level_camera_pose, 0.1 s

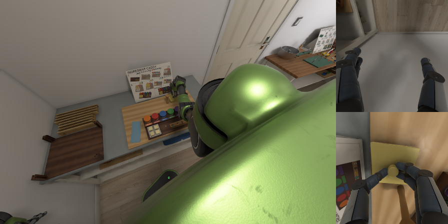R 55 820 769, 0 100 0, 58 0 -82, 13, tips 0 -15 144, 12 16 146, -12 14 146. L -639 787 -180, -14 99 2, 25 6 -97, 126, tips 0 75 145, 12 -74 147, -12 -74 147. Base. Head -45 55. Camera 871, 0 82 57, 100 0 0
R514705442500600500558500418013t500500500i500500500m500500500 L340697205486599502525506403126t500500500i500500500m500500500 B500500500 E500500

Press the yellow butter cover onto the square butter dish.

R514703442500600500559500419000t500517492i500486495m500488495
